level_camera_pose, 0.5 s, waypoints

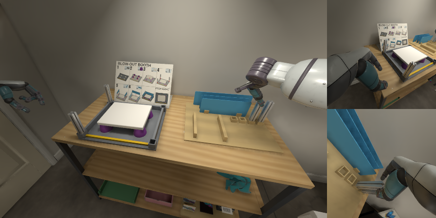R 512 369 586, 58 81 -10, 17 0 99, 22, tips 22 29 153, 23 87 155, 9 54 93. L -618 345 504, 53 82 -20, -35 0 -94, 25, tips 22 -26 154, 22 -90 155, 9 -54 93. Base. Head -9 36. Camera 534, 0 59 81, 100 0 0
R628592396558581490517500599022t500500500i500500500m500500500 L346586376553582480465500406025t500500500i500500500m500500500 B500500500 E500500

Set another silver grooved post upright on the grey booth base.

R630597396558581490517500599000t500513500i501488500 Lm499500500 E499500
